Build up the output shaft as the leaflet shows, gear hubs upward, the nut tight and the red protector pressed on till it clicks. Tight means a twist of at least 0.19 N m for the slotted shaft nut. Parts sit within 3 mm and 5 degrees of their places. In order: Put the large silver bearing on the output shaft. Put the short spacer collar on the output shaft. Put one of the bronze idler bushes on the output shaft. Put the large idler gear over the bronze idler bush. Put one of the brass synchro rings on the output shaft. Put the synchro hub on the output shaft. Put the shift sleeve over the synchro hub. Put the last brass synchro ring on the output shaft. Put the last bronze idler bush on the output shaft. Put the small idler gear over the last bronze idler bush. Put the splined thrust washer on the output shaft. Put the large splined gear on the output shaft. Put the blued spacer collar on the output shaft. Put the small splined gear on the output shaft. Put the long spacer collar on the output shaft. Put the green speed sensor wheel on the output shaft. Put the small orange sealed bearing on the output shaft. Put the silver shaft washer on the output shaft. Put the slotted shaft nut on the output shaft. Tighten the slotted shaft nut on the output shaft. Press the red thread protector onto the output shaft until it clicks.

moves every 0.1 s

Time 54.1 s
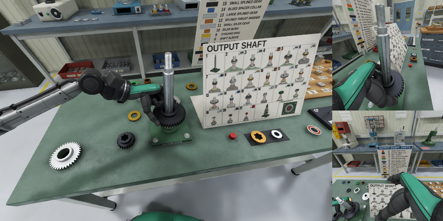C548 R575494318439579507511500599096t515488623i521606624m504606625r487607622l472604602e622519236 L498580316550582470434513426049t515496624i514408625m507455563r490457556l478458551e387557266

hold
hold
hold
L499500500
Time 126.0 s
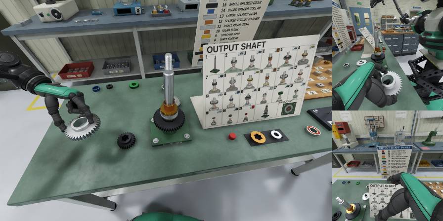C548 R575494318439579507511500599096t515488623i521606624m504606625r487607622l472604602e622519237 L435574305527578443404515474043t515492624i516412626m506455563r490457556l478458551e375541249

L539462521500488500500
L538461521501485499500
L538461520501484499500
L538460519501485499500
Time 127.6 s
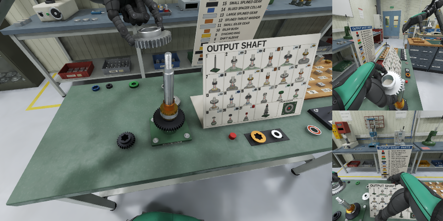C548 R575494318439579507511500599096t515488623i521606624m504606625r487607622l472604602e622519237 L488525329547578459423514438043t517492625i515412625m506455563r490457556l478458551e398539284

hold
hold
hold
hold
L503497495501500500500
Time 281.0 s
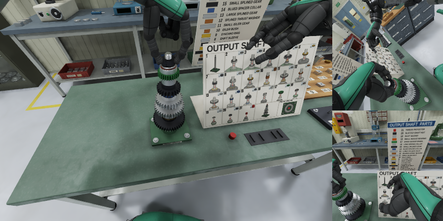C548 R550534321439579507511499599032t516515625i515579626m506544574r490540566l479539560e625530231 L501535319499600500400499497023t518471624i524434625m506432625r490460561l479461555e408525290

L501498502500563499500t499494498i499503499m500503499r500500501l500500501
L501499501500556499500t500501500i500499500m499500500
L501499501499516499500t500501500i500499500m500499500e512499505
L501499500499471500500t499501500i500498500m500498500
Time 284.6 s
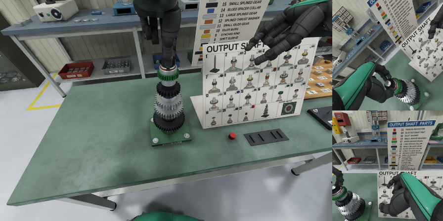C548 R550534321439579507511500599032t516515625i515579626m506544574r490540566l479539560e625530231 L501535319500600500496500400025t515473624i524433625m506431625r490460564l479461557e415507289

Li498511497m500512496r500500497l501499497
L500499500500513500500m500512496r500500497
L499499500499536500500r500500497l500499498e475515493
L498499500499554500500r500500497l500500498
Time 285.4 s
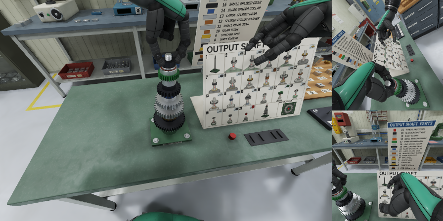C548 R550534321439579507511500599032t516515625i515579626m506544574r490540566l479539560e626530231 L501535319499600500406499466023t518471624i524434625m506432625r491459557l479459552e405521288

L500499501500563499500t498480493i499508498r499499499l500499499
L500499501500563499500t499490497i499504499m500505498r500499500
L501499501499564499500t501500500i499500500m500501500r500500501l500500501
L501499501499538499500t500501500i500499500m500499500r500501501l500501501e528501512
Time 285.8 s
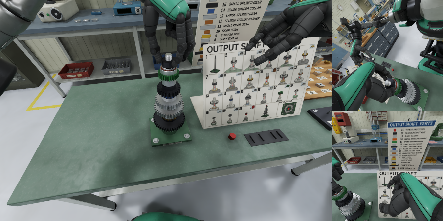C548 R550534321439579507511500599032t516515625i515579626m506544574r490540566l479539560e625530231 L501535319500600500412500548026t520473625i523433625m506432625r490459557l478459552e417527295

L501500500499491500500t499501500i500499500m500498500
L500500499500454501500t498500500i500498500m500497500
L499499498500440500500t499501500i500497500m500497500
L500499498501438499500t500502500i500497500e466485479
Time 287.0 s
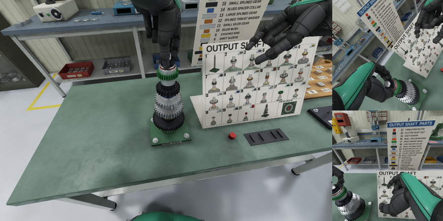C548 R550534321439579507511500599032t516515625i515579626m506544574r490540566l479539560e625530231 L501535319500600499465499406026t516474624i523433625m506432626r490460566l479461559e410510288

L497500500500560500500t503478492i499509497m500510495r500500497l501500497
L498499500501563500500t500477492i499510497m500510496r500500497l501500497
L500499501500564500500m500511496r500500497l501500497
L500499501500563499500i498511497m500512496r500500497e510522511
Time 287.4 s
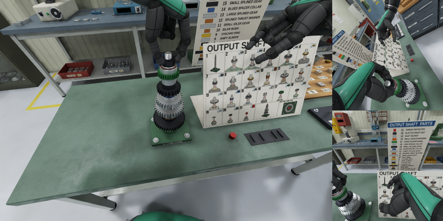C548 R550533321439579507511500599032t516515625i515579626m506544574r490540566l479539560e625530231 L501535319499600500406499466023t518471624i524434625m506432625r490460562l480461555e404520287

L500499501500563499500t498478492r500500497l500500498
L500499501500563499500t499488497i499505499m500506498r500500499
L501499501499564499500t500501500i501500500m499500500r500500502l500500501e544506521
L501499501499538499500i500499500m500499500r500500502
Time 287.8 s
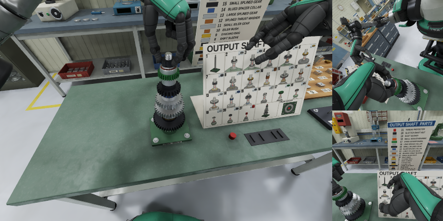C548 R550534321439579507511500599032t516515625i515579626m506544574r490540566l479539560e625530231 L501535319500600500412500548026t519473624i524433625m506432625r491460561l479461555e416526294

L501499500500492500500t499501500i500498500m500498500
L500499499500454500500t499500500i500498500m500497500
L500499498500440500500t499501500i500498500m500497500
L500500498500438500500t500502500i500498500e469484480
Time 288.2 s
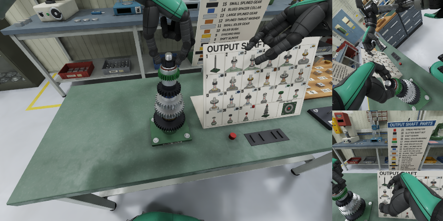C548 R550534321439579507511500599032t516515625i515579626m506544574r490540566l479539560e626530231 L501535319499600500401499490031t518476624i524430625m506429625r491460562l479461556e409525291

L501500499500438500500
L501499499500438500500t499502500r500500501l500500501
L501499499500438500500t498502500r500500502l500500502e506472497
L501499500501438500500t497495500i500505500m500505500r499500504l500500504
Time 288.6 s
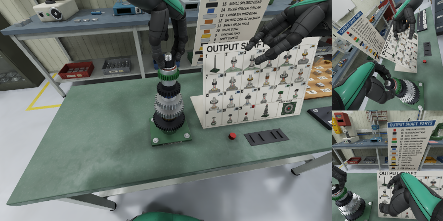C548 R550534321439579507511500599032t516515625i515579626m506544574r490540566l479539560e625530231 L501535319500600499443499418034t517477624i524429625m506428625r491460564l479461557e405515286

L501499500501437501500t498495500e532465506
L501500500501463501500t499495500i500505500m500505500
L500499500501509501500t500496499i499502500m500502499
L498500500500546501500t501486496i499505498m500507497r500499498l500500498
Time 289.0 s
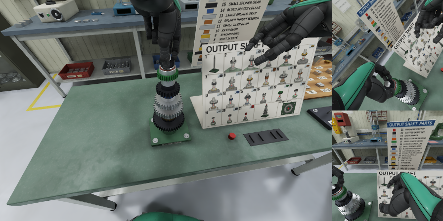C548 R550534321439579507511500599032t516515625i515579626m506544574r490540566l479539560e625530231 L501535319500600500465500406026t516474624i524434625m506432625r490460566l479461560e410509287

L497500500500561500500t502478493i498509497m500511496r500500497
L498499501500563500500t501477493i499510497m500511496l501500497e483528498
L499499501500563499500t500477493i498512497m500513496r500500497
L500499501500563499500t499477492r500500497l501499497
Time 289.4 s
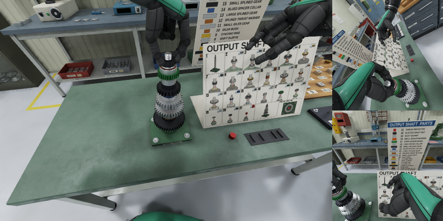C548 R550534321439579507511500599032t516515625i515579626m506544574r490540566l479539560e625530231 L501535319499600500406499465023t518472624i523434625m506432625r490460562l479461556e404519287

L500499501500563499500t498478493r500500497
L500499501500564499500t499488497i500506499m500506498r500500499l500500499e535512521
L501499501500564499500t500499500i501500500m500500499r500500502l500501502
L501499501500538499500t500501500i500499500m500499500r500500502l500500502
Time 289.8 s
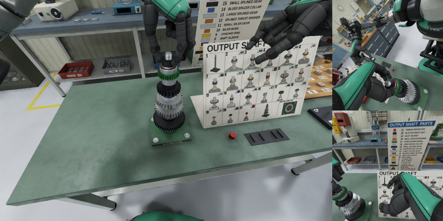C548 R550534321439579507511500599032t516515625i515579626m506544574r490540566l479539560e625530231 L501535319500600500412500548026t519474625i524433625m506432625r490460562l479461556e416525294

L501500500499491500500t500501500i500498500m500498500l500500501
L500500499500454501500t498500499i499498499m500497500e467494484
L499499498500440500500t499501500i500497500m500497500
L500499498500438499500t500502500i500497500
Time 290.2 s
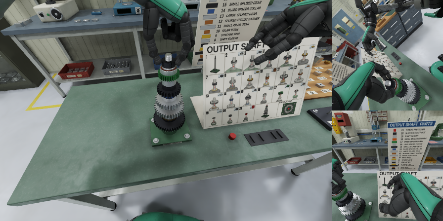C548 R550534321439579507511500599032t516515625i515579626m506544574r490540566l479539560e626530231 L501535319500600500401500490031t518476625i524430625m506429625r490460563l478461556e409524290

L501500499500438499500t500502500e480478483
L502500500500438500500t499502500i500499500r500500501l501500501
L501499500500438500500t498502500r500500502l500500502
L501499499500438500500t497495500i500505500m500505500r500500503l500500503
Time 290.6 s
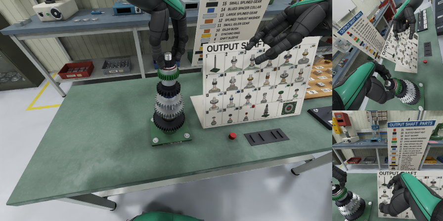C548 R550534321439579507511500599032t516515625i515579626m506544574r490540566l479539560e625530231 L501535319501600499443500418034t516478625i524428625m506429625r490460564l478461558e404514285

L501499499500437501500e532465506
L501499500501450501500t499495500i500505500m500505500
L500498500501473501500t500496499i499502500m500503499
Lt502486496i499505498m500507497r500499498l501500498
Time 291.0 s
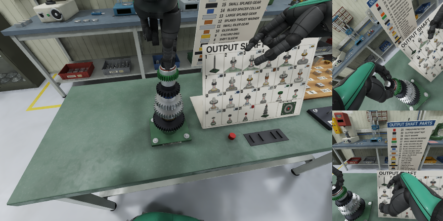C548 R550534321439579507511500599032t516515625i515579626m506544574r490540566l479539560e625530231 L501535319501600500496500400027t514474625i524433626m506431626r490460566l478461559e414505288

Lt503483495i499506498m500509496r500500497
Lt502485496r500500497l501500497
L500499500500504501500t501480494i499509498m499511496r500500497
L500499500500524501500t501478492i498510497m499512495r500500497l501500498
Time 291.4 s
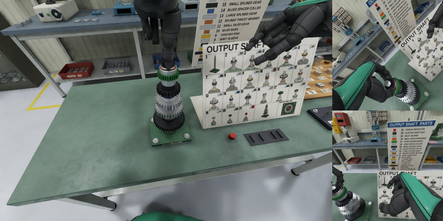C548 R550534321439579507511500599032t516515625i515579626m506544574r490540566l479539560e625530231 L501536319500600500491500400024t516472624i524434625m506432625r490460562l479461556e414505288

L499499500500547500500t500484495i499506498m499509497r500500497l500500498
L498499500500560499500t500484495r500500497l500500498
L498499500500562499500t499481494i499507498m500510496l500500498e477528495
L499499501500562499500t499479493i498509498m500511496r500499498l500499498
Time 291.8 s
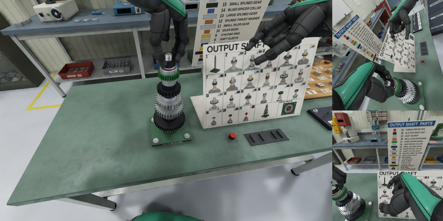C548 R550534321439579507511500599032t516515625i515579626m506544574r490540566l479539560e626530231 L501535319499600500422499437023t518472624i524434625m505432625r490460559l479460553e404515286

L500499501500563499500t498478492i498510497m500512495r500499498l500499498
L500499501500563499500m500512496
L500499501500563499500t498483495i499507498m500509497
L500498501499563499500t499494499i500502500m500503500e539508521
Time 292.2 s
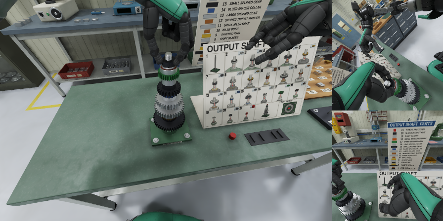C548 R550534321439579507511500599032t516515625i515579626m506544574r490540566l479539560e626530231 L501535319499600500402499519024t518472624i523434625m505432625r490459557l478459552e410524291

L501498501499556499500t500501500i500499500m500499500r500500501l500500501
L501499501500516499500t500501500i500499500m500499500
L501500500500470500500t499501500i500498500m500498500
L499500499500444500500t499501500i500498500m500497500e460492480
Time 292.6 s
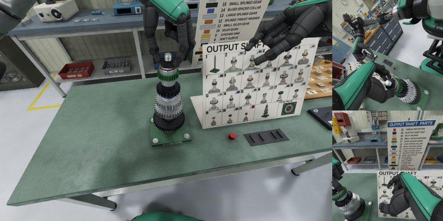C548 R550534321439579507511500599032t516515625i515579626m506544574r490540566l479539560e625530231 L501536319499600500403499522029t518475624i524431625m505430625r490459558l478459553e414525293

L500499498500438500500i500498500
L501499498500438499500
L502499499500438499500
L501500499500438500500t499502500r500500502l500500502e499472492
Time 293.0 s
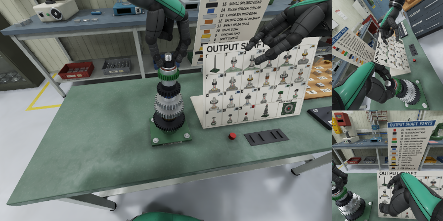C548 R550534321439579507511500599032t516515625i515579626m506544574r490540566l479539560e625530231 L501535319500600499420500440032t518476624i524429625m505429625r490459558l478459553e403519286

L501499499500437500500t497497500i500502500m501502500r500501508l501502507
L501499499501437500500t497495500i500504500m501504500
L501500500501445500500m501505500e531471506
L501500500500486501500t500499500i500499500m501500500
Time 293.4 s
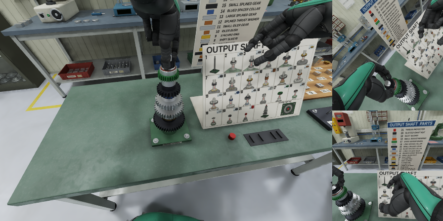C548 R550534321439579507511500599032t516515625i515579626m506544574r490540566l479539560e625530231 L501536319501600500485500401028t514474625i524432625m506431626r490460566l479461560e411507287

L499500500500530501500t502491497i499503499m500505498r500499499l500499499
L497499500500556500500t503481494i499507498m499509496r500500497l500500498
L497499500501562500500t502475491i499511497m499512495l501500497e477530496
L499499501501563500500t499477492r500500497l501500497
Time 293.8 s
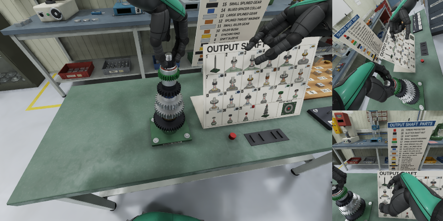C548 R550534321439579507511500599032t516515625i515579626m506544574r490540566l479539560e626530231 L501536319499600500422499437023t519470624i524433625m506431625r491460563l479461557e404515286

L500499502500563499500t497478493i499511498m500512496r500500497
L500499502500564499500r500500497l500500497
L500498502500564499500t498483494i499507498m500509497l500500498e528514519
L501499502500564499500t499494498i499502499m500503499r500500501l500500501
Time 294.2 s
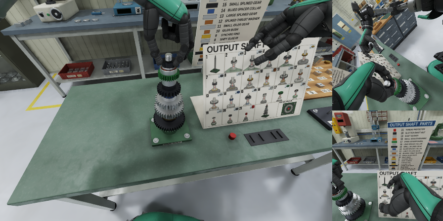C548 R550534321439579507511500599032t516515625i515579626m506544574r490540566l479539560e626530231 L500536319499600500402499519023t519471624i524434625m506432625r491460560l479461554e409523291

L501499501499555499500t501500500i500499500m500499500
L501499501499515499500t500501500i500499500m500498500
L501499500500470500500t499501500i500498500m500498500e477495489
L500500499500444501500t498501500i500497500m500497500
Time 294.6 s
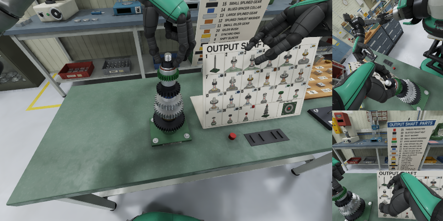C548 R550534321439579507511500599032t516515625i515579626m506544574r490540566l479539560e625530231 L501536319499600500402499522029t520475624i524431625m506430625r491460562l479461556e414524293

L500499498500439500500
L501499499500438499500t499501499i500499499m500500499
L501500499500438500500e485477485
L501500499500438500500t499502500m500501500r500500501l500500501
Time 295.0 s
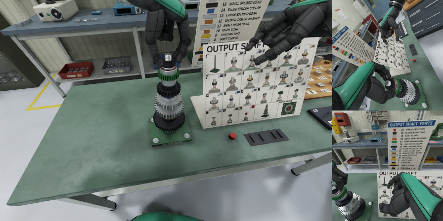C548 R550534321439579507511500599032t516515625i515579626m506544574r490540566l479539560e625530231 L501536319500600499420499440031t519476624i524429624m506429624r491460562l479461556e403518286

L501499499501438500500t496499501i500500501m500501501r499500504l500500504
L501499499501438500500t496498501i500501501m500503501e527467504
L501499500501445501500t498496500i500502501m500504501l500500502
L501499500500485501500t500496500i500504500m500505500
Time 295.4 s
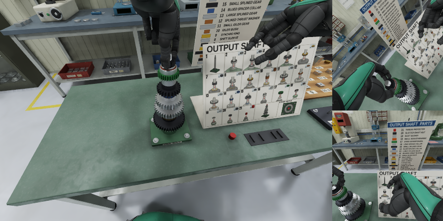C548 R550534321439579507511500599032t516515625i515579626m506544574r490540566l479539560e625530231 L501535319501600500485500401029t515474625i524431625m506431626r490460566l479461560e411506286

L500500500500530501500t500499500i500505500m500500499e483512495
L497501500500556500500t500495499i499502500m500504499
L497499500501562500500t500485496i499504499m500508498r500499498l500499498
L499499500500563500500t501476492i498509497m500512496r500500497l501500497
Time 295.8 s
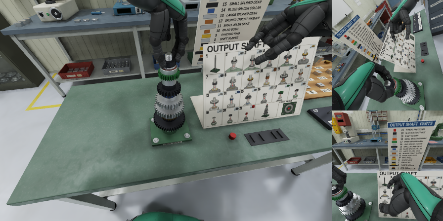C548 R550534321439579507511500599032t516515625i515579626m506544574r490540566l479539560e626530231 L501535319500600500422500437025t517473624i524433625m506432626r490460564l478461558e404514285

L500499501500563500500t500477492i499511496l501500497
L500499501500564499500t499478493i499511497m499513495r500500497l501499497
L500499501500564499500t499484495i499508498m500509497l500500498e529514520
L501499501499564499500t500494499i499502500m500503499r500500501l500500501
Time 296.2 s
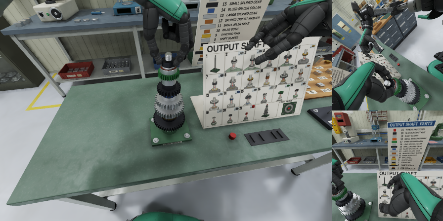C548 R550534321439579507511500599032t516515625i515579626m506544574r490540566l479539560e626530231 L500536319499600500402499519025t517472624i524433625m506432626r490460561l479460555e409523290

L501499501499555499500t500501500i499499500m500499500
L501499500499515499500t500501500i500499500m500499500
L501499499500471500500t499501500i500498500m500498500e479495490
L500499498500445501500t498501500i500497500m500497500
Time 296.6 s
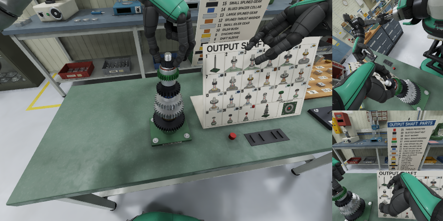C548 R550534321439579507511500599032t516515625i515579626m506544574r490540566l479539560e625530231 L501535319499600500403499523030t517476625i524431625m506430626r490460563l479460557e414524293

L500499498500438500500t499502500i500496500m500496500
L501500499500437500500e474481480
L501500499500438500500t499502500i500499500m500499500r500500501l500500501
L501499499500438500500r500500502
